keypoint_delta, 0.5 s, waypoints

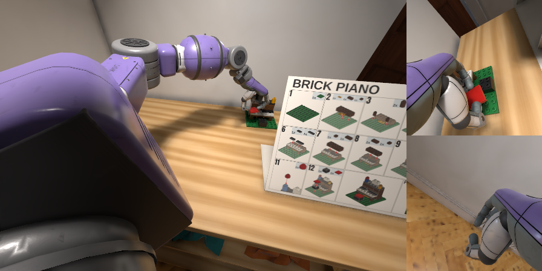R 527 64 -347, 0 100 0, 98 0 -18, 7, tips 17 31 107, 18 63 108, 6 44 74, -10 40 66. L 201 318 535, 1 100 1, -99 1 -16, 15, tips 18 -25 107, 18 -67 108, 6 -44 64, -10 -42 57. Base. Head 60 40. Camera 390, 0 64 77, 100 0 0

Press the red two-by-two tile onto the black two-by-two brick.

R500500500505499499497499501t500501500i500500500m500500500r500500500 L550532494513500506484501489t500494498i501508497m500499499r499499499 B500500500
